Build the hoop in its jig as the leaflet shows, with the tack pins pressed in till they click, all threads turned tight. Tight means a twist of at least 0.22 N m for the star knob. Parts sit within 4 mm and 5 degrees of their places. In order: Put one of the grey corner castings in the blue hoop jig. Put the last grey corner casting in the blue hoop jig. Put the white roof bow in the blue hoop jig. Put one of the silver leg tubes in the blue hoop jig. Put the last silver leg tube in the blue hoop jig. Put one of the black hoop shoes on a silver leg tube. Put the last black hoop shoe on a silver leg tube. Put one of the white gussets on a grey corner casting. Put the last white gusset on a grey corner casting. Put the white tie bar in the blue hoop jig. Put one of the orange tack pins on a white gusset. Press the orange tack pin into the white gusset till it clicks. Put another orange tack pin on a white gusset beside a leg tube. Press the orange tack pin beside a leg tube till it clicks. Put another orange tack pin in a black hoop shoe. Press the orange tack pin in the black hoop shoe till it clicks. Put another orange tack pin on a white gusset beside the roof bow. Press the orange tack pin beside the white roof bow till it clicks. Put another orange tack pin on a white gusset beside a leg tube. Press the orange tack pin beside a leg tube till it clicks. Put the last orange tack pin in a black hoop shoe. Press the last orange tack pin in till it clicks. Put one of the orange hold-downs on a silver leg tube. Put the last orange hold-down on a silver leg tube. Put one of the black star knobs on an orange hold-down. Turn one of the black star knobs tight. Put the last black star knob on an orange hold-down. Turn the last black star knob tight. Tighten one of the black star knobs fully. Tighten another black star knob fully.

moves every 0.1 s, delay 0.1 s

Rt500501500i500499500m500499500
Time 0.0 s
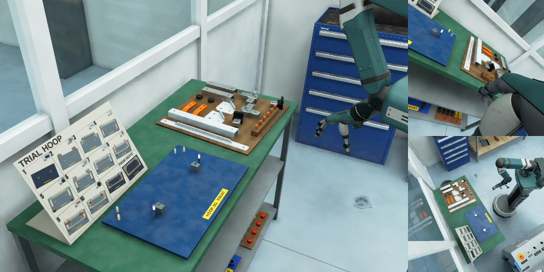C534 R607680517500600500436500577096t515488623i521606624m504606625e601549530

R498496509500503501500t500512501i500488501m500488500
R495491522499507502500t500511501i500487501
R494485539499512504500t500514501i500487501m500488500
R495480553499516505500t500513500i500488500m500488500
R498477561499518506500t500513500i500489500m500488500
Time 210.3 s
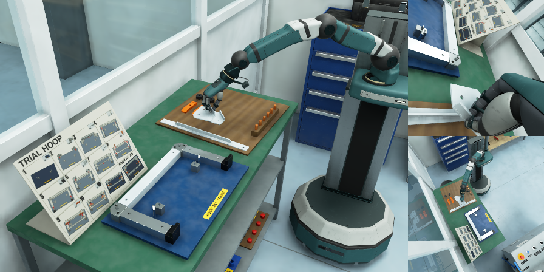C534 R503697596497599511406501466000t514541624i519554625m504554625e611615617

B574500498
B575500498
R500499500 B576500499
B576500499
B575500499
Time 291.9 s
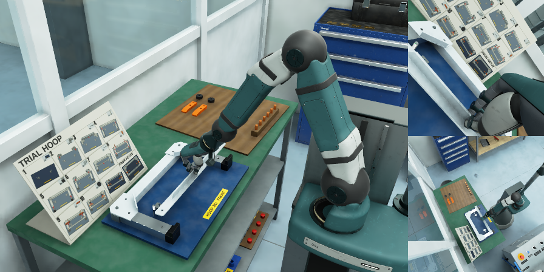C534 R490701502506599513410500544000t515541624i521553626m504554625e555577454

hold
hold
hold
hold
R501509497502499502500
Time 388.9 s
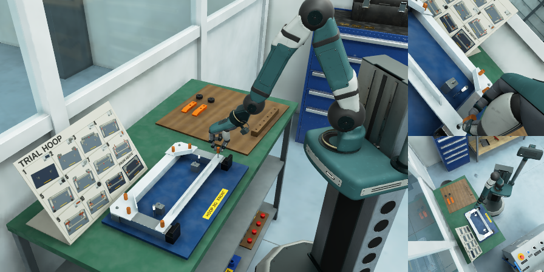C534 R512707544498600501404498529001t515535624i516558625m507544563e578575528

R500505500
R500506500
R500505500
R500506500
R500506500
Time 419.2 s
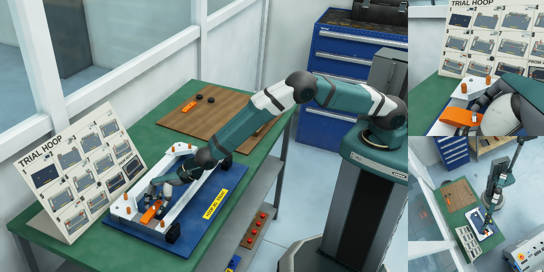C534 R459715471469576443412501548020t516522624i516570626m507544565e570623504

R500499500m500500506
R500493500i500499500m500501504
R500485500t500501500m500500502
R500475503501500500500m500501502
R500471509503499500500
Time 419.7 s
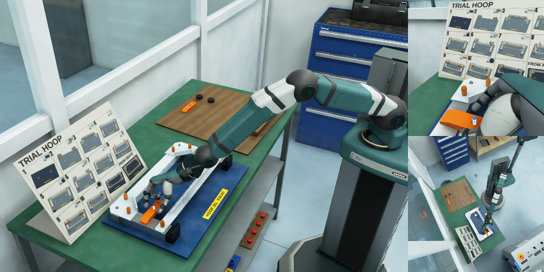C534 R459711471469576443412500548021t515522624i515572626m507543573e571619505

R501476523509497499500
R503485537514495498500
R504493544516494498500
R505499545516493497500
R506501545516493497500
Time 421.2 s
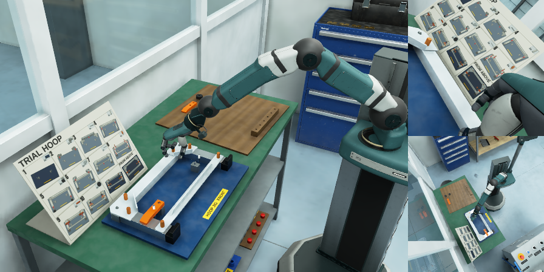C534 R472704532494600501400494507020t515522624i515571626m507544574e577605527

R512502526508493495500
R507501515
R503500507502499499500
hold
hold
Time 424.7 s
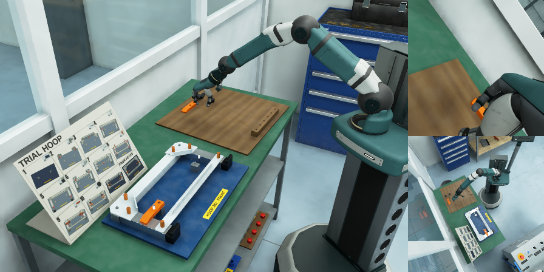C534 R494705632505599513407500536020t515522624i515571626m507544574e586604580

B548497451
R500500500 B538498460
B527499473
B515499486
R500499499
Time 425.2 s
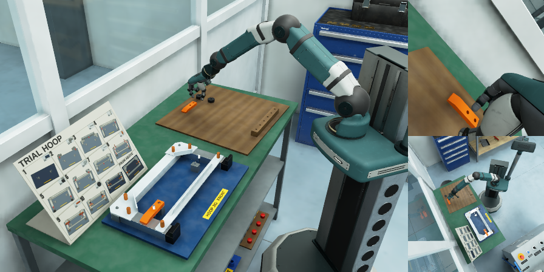C534 R489705647507599512413500550020t515522624i515571626m507544574e569604582

hold
hold
hold
hold
hold
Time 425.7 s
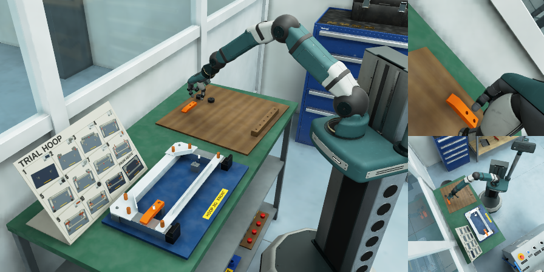C534 R489705647507599512413500550020t515522624i515571626m507544574e569604582

hold
hold
R495500506
R489500513
R484501520500501500500
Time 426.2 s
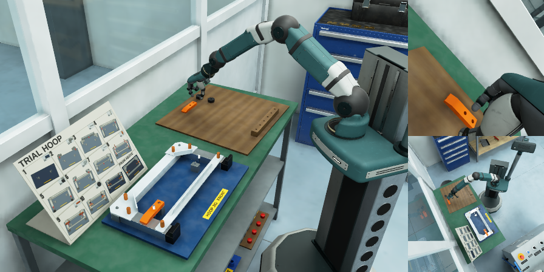C534 R487705649507599512413500550020t515522624i515571626m507544574e568607584

R481500524
R483500522
R487500517
R493500509
hold
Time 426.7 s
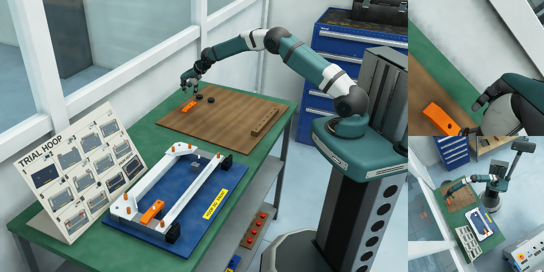C534 R479705659507599512414500551020t515522624i515571626m507544574e564618588

hold
R500500500
hold
R500501500
R499509499
R499519498
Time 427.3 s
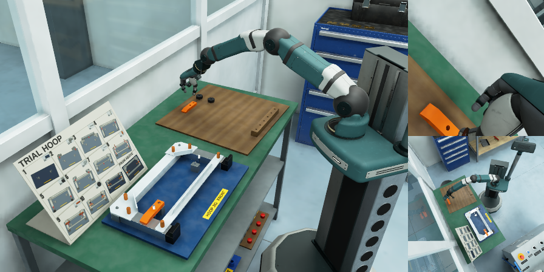C534 R479705659507599512414500551020t515522624i515571626m507544574e564618588

R499529499
R499533499
R500531499
R500524499
R500515500
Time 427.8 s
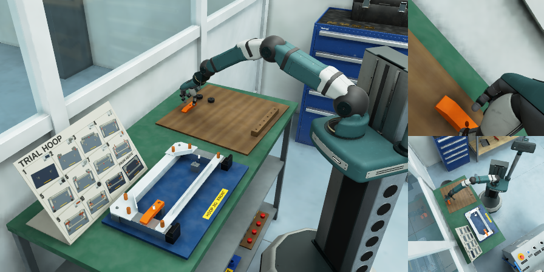C534 R479721658507599512414500550020t515522624i515571626m507544574e561627590

R500510500
hold
R500502500
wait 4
R500500499
hold
hold
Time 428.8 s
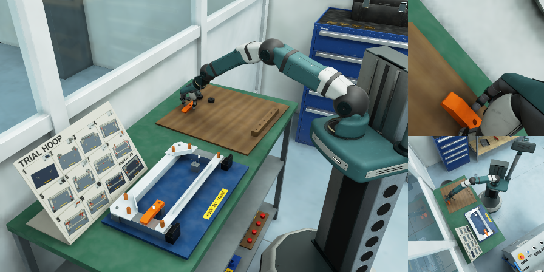C534 R479724658507599512414500550020t515522624i515571626m507544574e561629590

hold
Rt500505500i500494500
hold
Ri500493500
Rt500504500i500493500
Rt499499500i500493500
Rt500504499i501493498
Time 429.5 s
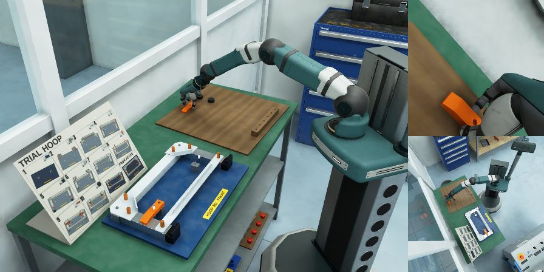C534 R479724658507599512414500550013t516526625i515565626m507544574e561628590

Rt501515496i502485495m500500497
Rt502526492i504478491
Rt502527491i504476490m500500497
Rt503528490i505475489m500500497
Rm500500497
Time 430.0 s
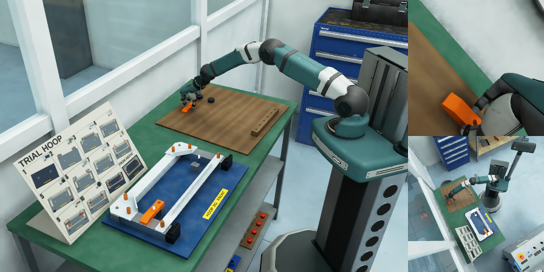C534 R479724658507599512414500550011t515528624i515562625m507544571e561629590

Rm500500497
Rt503527491m500500497
R500495500
R500486500m500500497
R499473499
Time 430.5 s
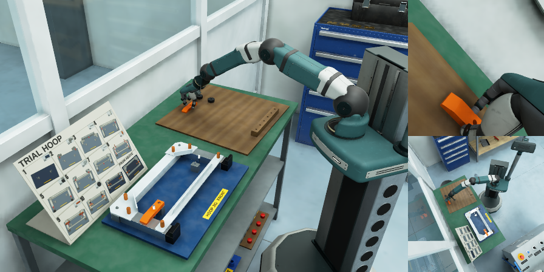C534 R479722658507599512414500550011t515528624i515562625m507544567e561627590

R499461498m500500497
R493459487500498500500
R483466468500495500500
R475479450500492500500m500501498
R473491442500490499500
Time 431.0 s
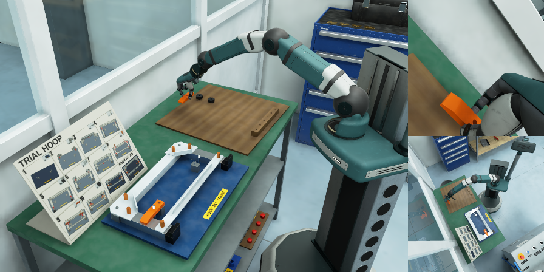C534 R474706649506599512411499546011t515528624i516562625m507544564e562617585

R475497439500490499500
R477499437499490500500
R479498436500490500500
R481499435500490500500
R483499434500490500500
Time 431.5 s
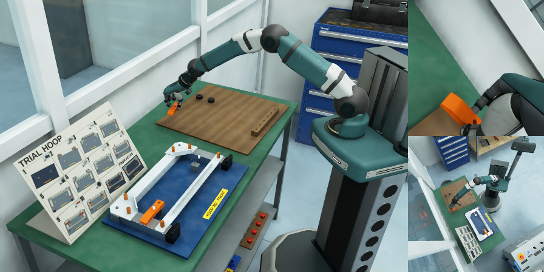C534 R462705614503599513404500527011t516528624i516562625m507545562e558608569

R486499433499490500500
R489499433500490500500
R492499433500489500500
R494499432500489500500
R496499431499489500500
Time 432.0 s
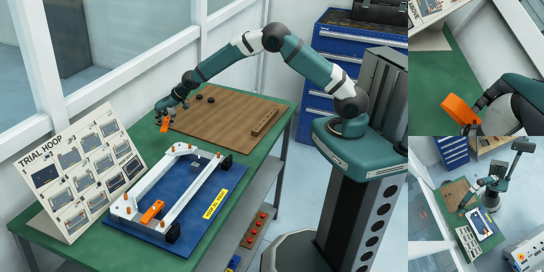C534 R458705584501599514401500510011t516528624i516562625m507545562e556604558

R499499432499489500500
R503498432500489500500
R506498432500489500500
R509499432499489500500
R511499433499489500500
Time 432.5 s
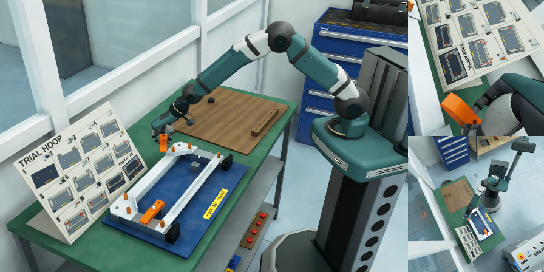C534 R460705546498599514401499488011t516528624i516562625m507545562e558597541

R514499433500489499500
R517500434500489499500
R520502435500489500500
R518511446500490500500
R513526465500494500500
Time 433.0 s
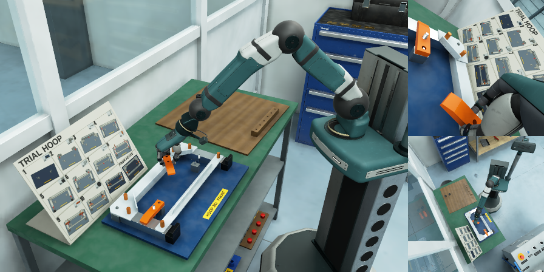C534 R469706514495599513405499469011t516528624i516562625m507545562e562594529

R507534482499497500500
R503530492
R501519497
R501508499
R500501499500500500500
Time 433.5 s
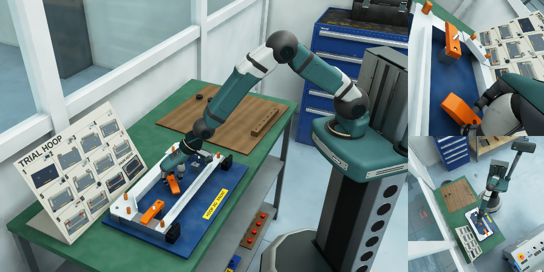C534 R471719510495599512406499466011t516528624i516562625m507545562e557600526

hold
hold
R501504500501499499500
R501507500
R500507500501499499500
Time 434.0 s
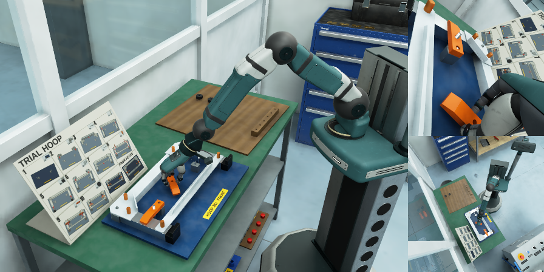C534 R471721509496599513406501465011t516528624i516562625m507545562e556602526

R500503500
hold
R501500500
hold
hold
Rt503525491i504477491
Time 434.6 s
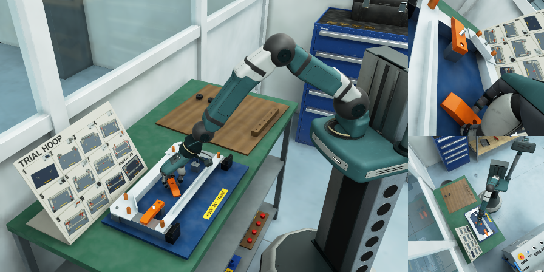C534 R471722509496599514406501465011t516528624i516562625m507545562e555602526

Rt502521493i503481493
Rt502519494i502483494
Rt502517495i501485495
R500499500498503499500t502515496i502486496
R500499501495507499500t501514496i502487496
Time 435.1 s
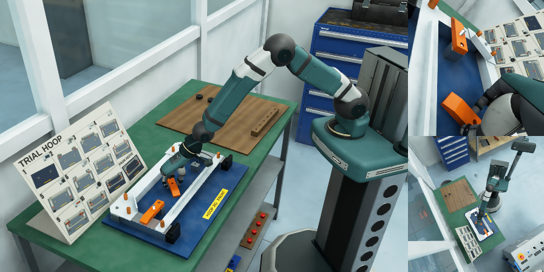C534 R471722509496599513406501465012t516528624i515563626m507545562e555602526

R500499502492511498500
R500499502491514498500t501513497i502487496
R500499503489516498500
R500499503489516499500t500512497
R500499503489516499500i502488497
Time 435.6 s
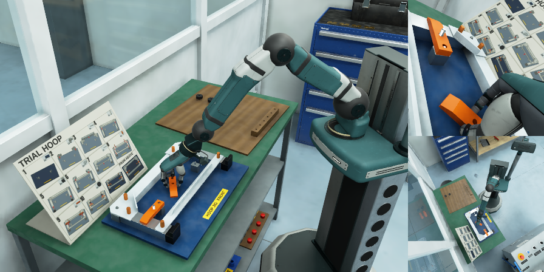C534 R471722510501600496400501490012t516528624i515563626m507545562e555602527

R501499503489516500500
R501499503489516501500
R502500502489515502500
R501500502488515502500
R502500503488515503500
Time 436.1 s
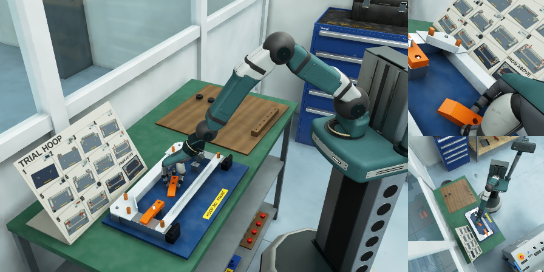C534 R471722510496597476402500518012t514528624i516564626m507545562e555602528

R502499503488515504500
R503500503488514504500t503512497
R502500502490511504500
R501500501493508503500
R501499500496504502500
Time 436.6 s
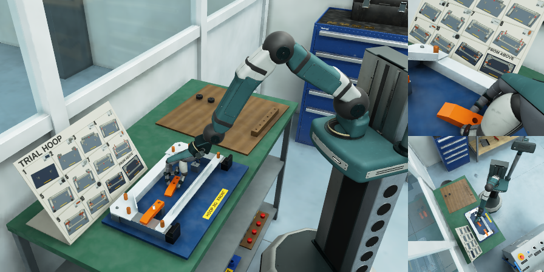C534 R472722511483590460408500539012t515528624i516564626m507545562e555602529

hold
hold
hold
Rt503518495i502482494m500499501
Rt504526491i504474489
Rt504527490i504473489
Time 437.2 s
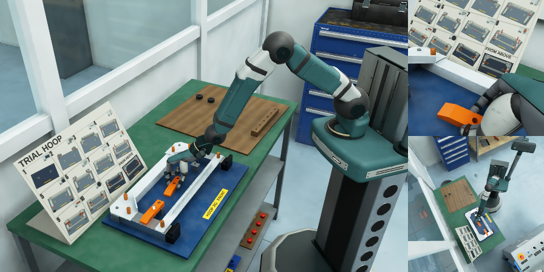C534 R472722511482589459408500540011t516528624i515563626m507545563e555602529

Rt504528490i505473489
Rm500501500
Ri501472488
R500498500
R500490500
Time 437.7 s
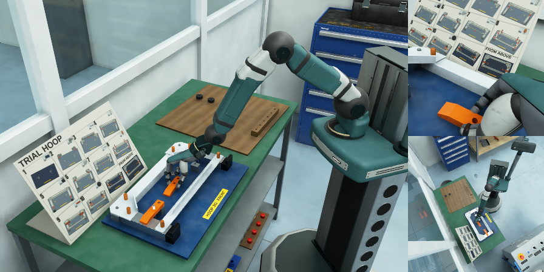C534 R472722511482589459408500540011t516528624i515563626m507545563e555602529

R500479500
R500466500
R500456500500500499500
R501449502504497497500
R502449504508492495500
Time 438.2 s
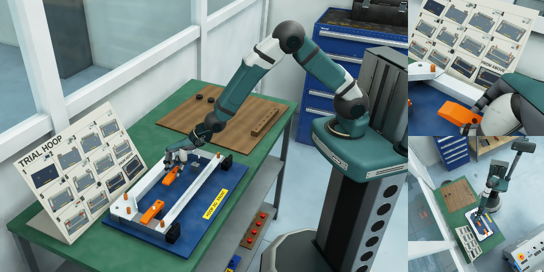C534 R472704511484590461408501539011t517528624i515563626m507545563e565591530

R502465505513486492500
R503485507517481489500
R503497508518478488500
R503499508516477487500
R504498507515477487500
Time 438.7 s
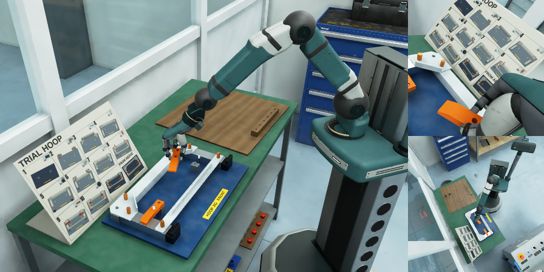C534 R474696516510599487401511508011t517528624i515563626m507545563e568588531

R504499508514476488500t501528490i505473489
R505500508513475488500
R505500508512475487500
R505499507510474487500
R505500507509474487500
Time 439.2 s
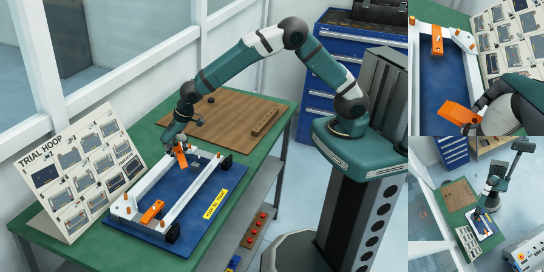C534 R478695521530593519411535470011t516529624i516563626m507545563e563593531

R506500508508473487500
R506500508506473487500
R507500508505473487500
R507500508504473486500
R507500508502473486500
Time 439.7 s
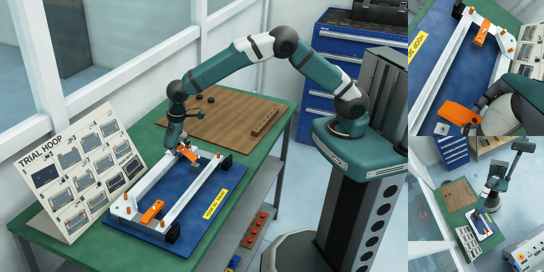C534 R481695526535582546445557439011t516529624i516563626m507545563e557600531

R508500508501473486500
R508500508499473486500
R508499508498473486500
R508499509497473486500
R509500509495474486500
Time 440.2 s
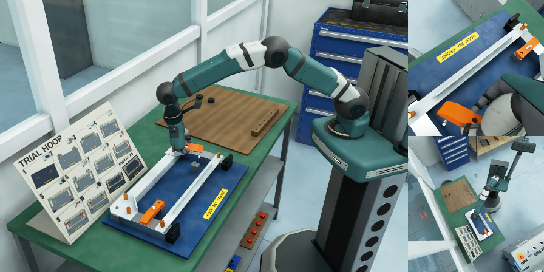C534 R485695532527575560496564423011t516529624i516563626m507545563e551607531

R509500509494474485500
R508499508492474485500
R508499508491475485500
R509499508490476485500
R509498508488476485500
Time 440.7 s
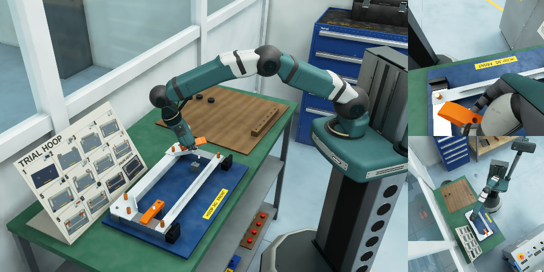C534 R489695537519578560547547425011t516529624i516563626m507545563e547615532

R509499509487477485500
R509499509485478485500
R508500509485480486500
R507509507486484488500
R505520504489488491500
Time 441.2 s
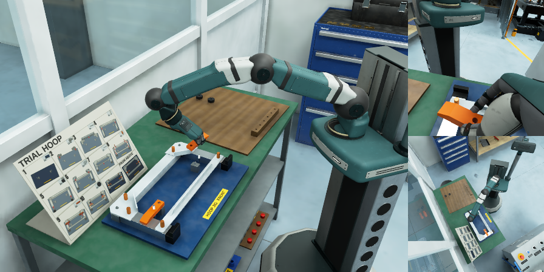C534 R493697542519587546581513442011t515529624i516563626m507545563e543623534

R503525502494494495500
R501522500498498498500
R501513499
hold
hold
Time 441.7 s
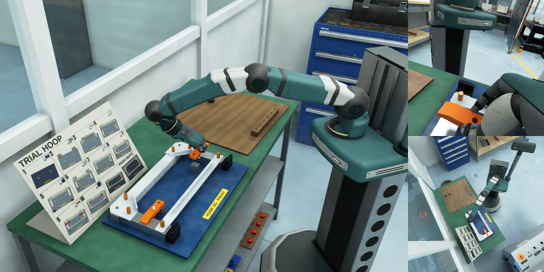C534 R494706542521588543585506447011t515529624i516563626m507545563e541630535

R500499500
hold
R500500501498498500500
R501501501496495499500
R502501501494494498500
R502501501495495499500
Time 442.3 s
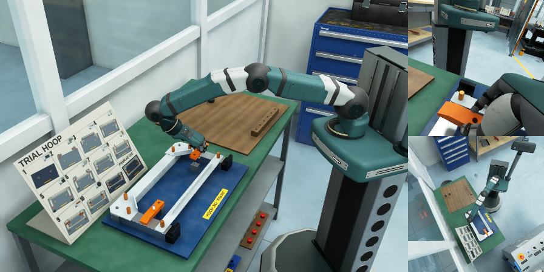C534 R494706542520590539587502451011t515529624i516563626m507545563e541630535

R501500501497497499500
R500499500498498499500
R500500500
hold
hold
